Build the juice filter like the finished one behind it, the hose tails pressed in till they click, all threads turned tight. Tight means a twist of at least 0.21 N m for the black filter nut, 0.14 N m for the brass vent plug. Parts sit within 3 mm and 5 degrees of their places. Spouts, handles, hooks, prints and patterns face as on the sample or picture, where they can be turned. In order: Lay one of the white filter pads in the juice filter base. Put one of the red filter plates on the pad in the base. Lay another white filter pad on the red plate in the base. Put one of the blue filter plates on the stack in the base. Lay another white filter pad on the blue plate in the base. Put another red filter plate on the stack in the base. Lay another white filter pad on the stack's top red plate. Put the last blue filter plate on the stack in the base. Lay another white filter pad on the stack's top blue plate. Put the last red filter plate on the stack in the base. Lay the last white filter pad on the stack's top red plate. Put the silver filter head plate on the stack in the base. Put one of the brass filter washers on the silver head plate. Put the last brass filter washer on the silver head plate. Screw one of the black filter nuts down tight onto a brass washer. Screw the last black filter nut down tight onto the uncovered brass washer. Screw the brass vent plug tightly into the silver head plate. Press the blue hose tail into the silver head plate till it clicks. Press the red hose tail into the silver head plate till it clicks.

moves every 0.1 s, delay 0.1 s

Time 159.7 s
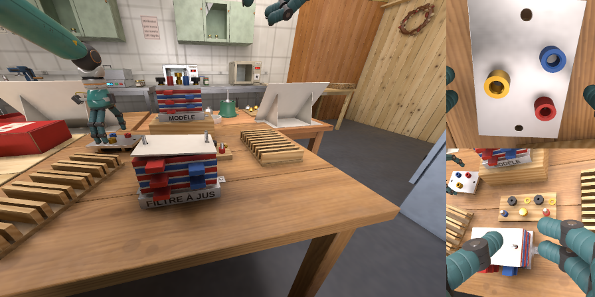C527 R516473328456575549589528536030t500476645i512523647m488523646e585415239 L402547379500600500496500600111t500564645i512436647m488436647e401456310 E528527

R478503480511470489500 L500517501t500498500i500504500m500505500
R479503479513469489500 L500510501t500500499i500502499
R479503479514469490500e507513504 Lt500508499i500500499m500496499
R479501479515469491500e507513504 Lt500505499i500502499
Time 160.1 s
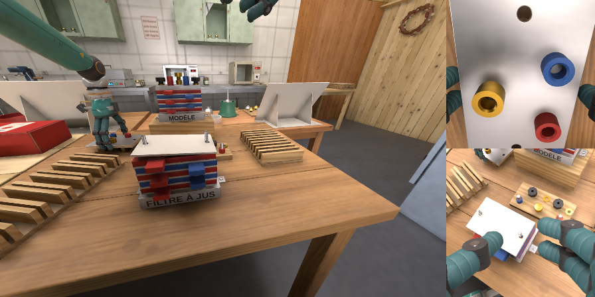C527 R508474320449575542571509570030t500476645i512523647m488523646e589421241 L402553379500600500496500600101t500560646i512441647m488442647e403461312 E528527

R479500478516469492500e506513504 Li500504500m500498500
R481500478517469492500e507515504 Li500504500
R481499479519469493500e506514504 L500498500t500495500i500501500m500501500
R482501479519470494500 L500495499t500478502i500514501m500514502
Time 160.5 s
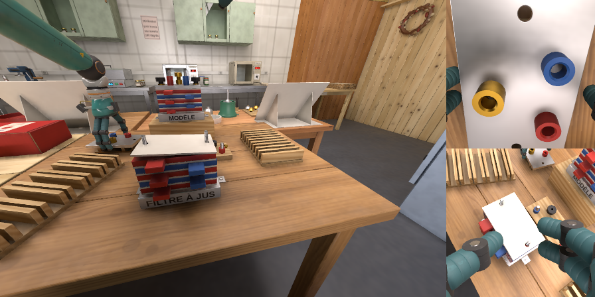C527 R498474310439572533526479594030t500476645i512523647m488523646e591426242 L402553379500600500496500600107t500565645i512443647m488439647e403461312 E528527

R482499479520471494500 L500487500t500462499i500526500m500527501
R484497480520473495500 L500478500t500456494i500534498m500533499
R486498482518477496500 L499473500i500535498
R490498486514483497500 L500474499t500458493i500536497m500532498
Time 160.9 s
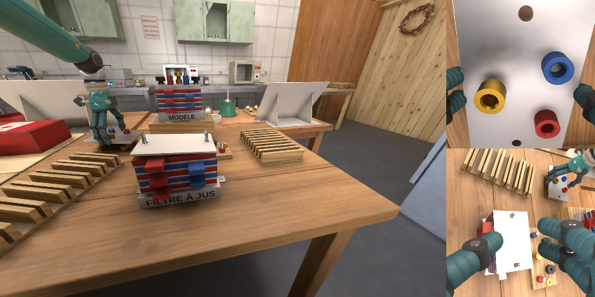C527 R490473301432569526485452586030t500476645i512523647m488523646e594432244 L402546379500600500496500600093t500555647i512445647m488445648e401457311 E528527

R494499491509488498500 L500481499
R497500496504494499500 L500490500
Li500537497
hold
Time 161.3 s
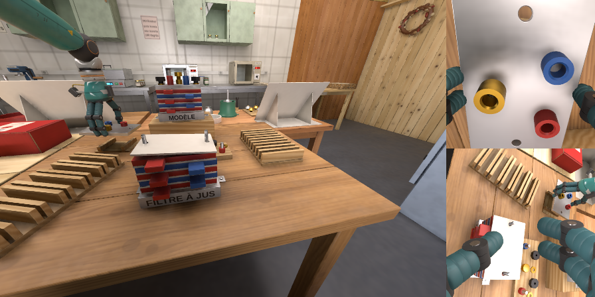C527 R488472297430567524471443577030t500476645i512523647m488523646e594435245 L402540379500600500496500600093t500555646i512445647m488445648e400453309 E528527

hold
L502494496500506499500
L504488491500513499500
L507481485500521499500e487483488
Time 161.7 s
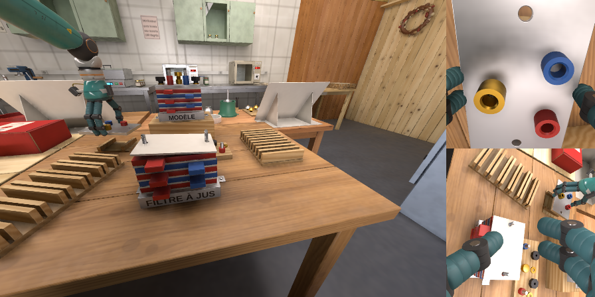C527 R488472297430567524471443577030t500476645i512523647m488523646e594435245 L403538378501600500502500600093t500555646i512445647m488445648e399453309 E528527

L510476480499529498500e486481486
L515472475498535498500
L519471472497538498500
L523472471497539499500
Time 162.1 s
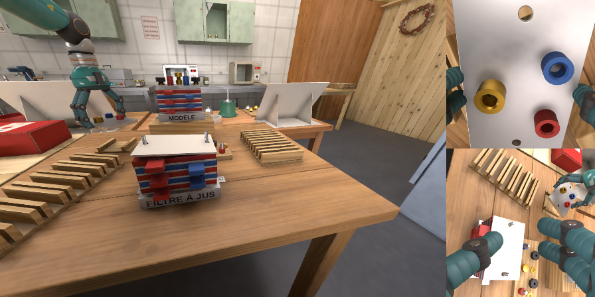C527 R488473297430567524471443577030t500476645i512523647m488523646e594435245 L408529369502600497545502589093t500555646i512445647m488445648e393446302 E528527

L526473471498539500500
L529474470498538501500
L532475470498538501500
L534477470498538502500
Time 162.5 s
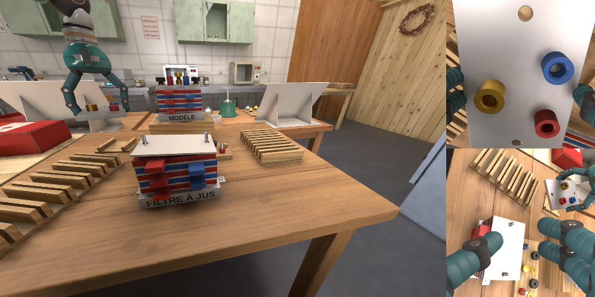C527 R488473297430567524471443577030t500476645i512523647m488523646e594435245 L419517357499600493586505550093t500555646i512445647m488445648e387441296 E528527

L536479469499539502500
L538481469499539502500
L539483470499538501500e506492502
L541487470500538501500e510490505
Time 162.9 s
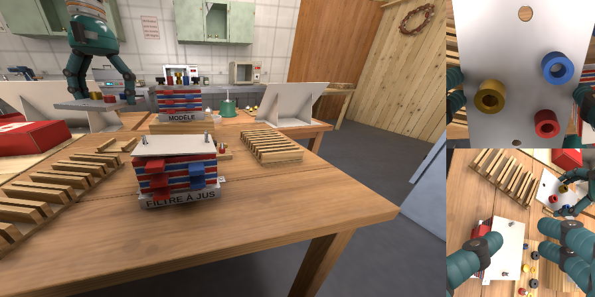C527 R488473297430567524471443577030t500476645i512523647m488523646e594435245 L435509344492599494600508494093t500555646i512445647m488445648e387439294 E528527

L542490471501538500500
L543494472500538500500
L543498474500538499500
L544504477500538498500
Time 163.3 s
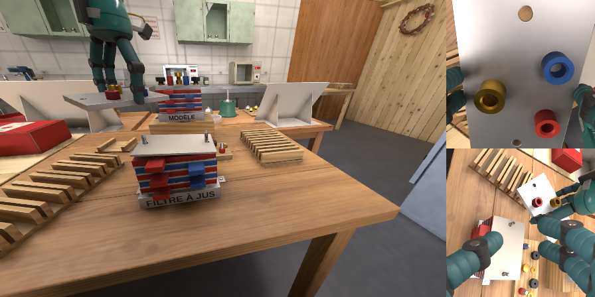C527 R488472297430567524472443577030t500476645i512523647m488523646e594435245 L453506332490599500580509441093t500555646i512445647m488445648e391436298 E528527

L543511480499538497500
L539518485498535495500e524500516
L533522490497531494500
L523519495497522495500
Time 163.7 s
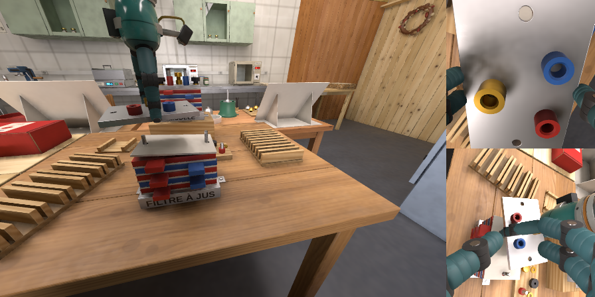C527 R488473297430567524471443577030t500476645i512523647m488523646e594435245 L471512324496600502539504408093t500555646i512445647m488445648e401435304 E528527

L514516499498514497500
L506507501
L502501500500502499500
hold
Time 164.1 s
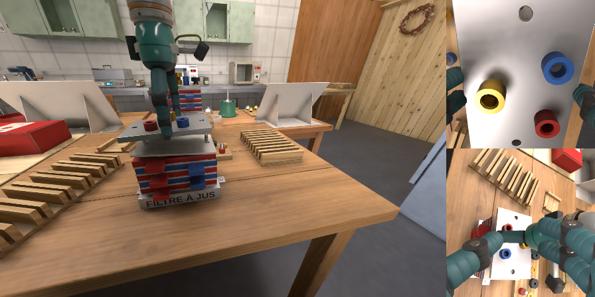C527 R488473297430567524472443577030t500476645i512523647m488523646e594435245 L476518323500600500521500402093t500555646i512445647m488445648e406437308 E528527

hold
hold
L502501503500499502500
L504502506500499504500
L504503506500500504500
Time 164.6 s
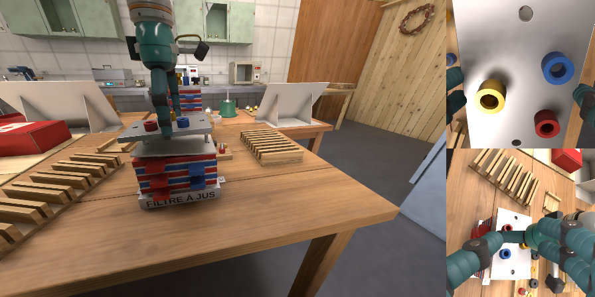C527 R488473297430567524472443577030t500476645i512523647m488523646e594435245 L476518323500600500521500402093t500555646i512445647m488445648e406438309 E528527

L503504504
L501503501500500501500
hold
hold
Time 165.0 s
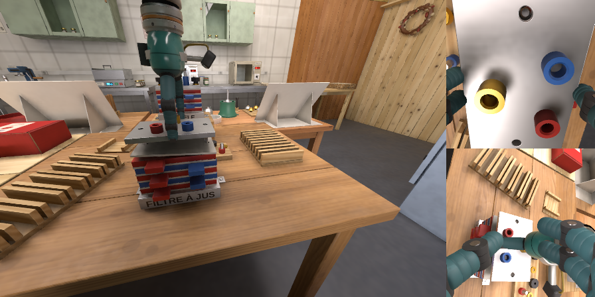C527 R488473297430567524472443577030t500476645i512523647m488523646e594435245 L478521325496600500521501402093t500555646i512445647m488445648e410438311 E528527

hold
L501502500
L502505500
L501506500
L501505500
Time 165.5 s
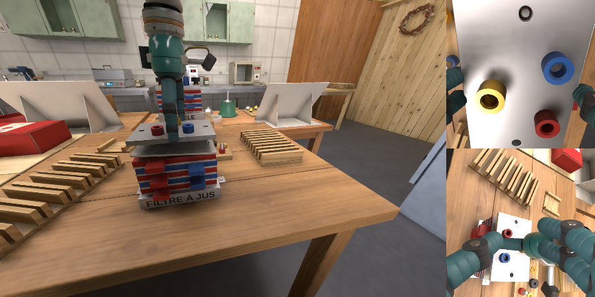C527 R488473297430567524472443577030t500476645i512523647m488523646e594435245 L478522325495600500521501402093t500555646i512445647m488445648e411439311 E528527

L500503500
hold
L500499500
hold
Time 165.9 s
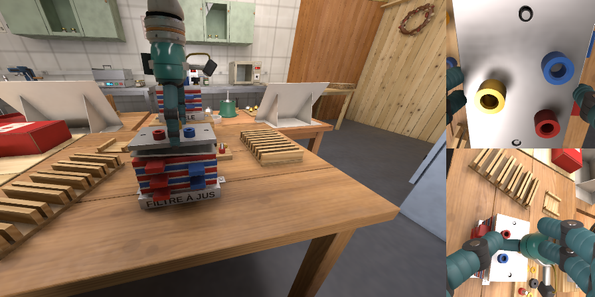C527 R488473297430567524472443577030t500476645i512523647m488523646e594435245 L478524325495600500521501402093t500555646i512445647m488445648e411440312 E528527

hold
L500500500
L500501500500500501500
L500503500
L500503500
L500503499
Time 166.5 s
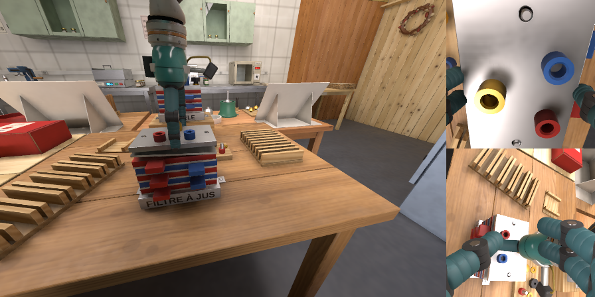C527 R488473297430567524472443577030t500476645i512523647m488523646e594435245 L478525325495600500521501402093t500555646i512445647m488445648e412440312 E528527

L500503499
L500504499
L500504500
L500503500
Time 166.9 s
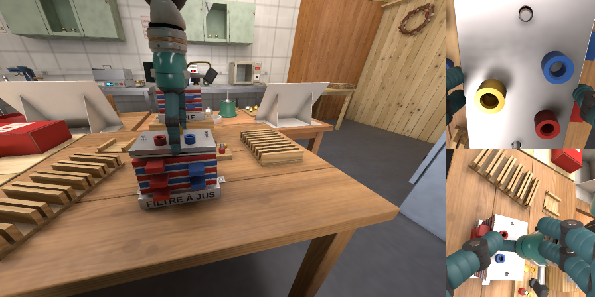C527 R488473297430567524472443577030t500476645i512523647m488523646e594435245 L478527325495600500521501402093t500555646i512445647m488445648e412441312 E528527

L500503500
L499504500
L500498500
hold
L500499500
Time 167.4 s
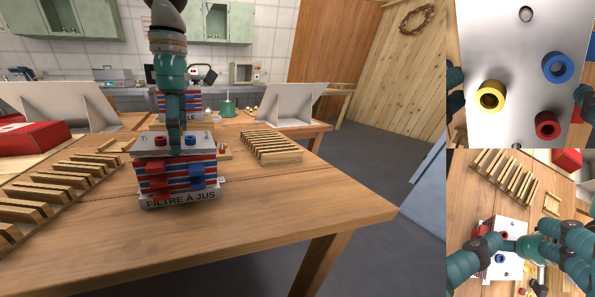C526 R488473297430567524472443577030t500476645i512523647m488523646e594435245 L478527325494600500521501402093t500555646i512445647m488445648e412441313 E528527

hold
hold
hold
R505502498497498500500 L500501500
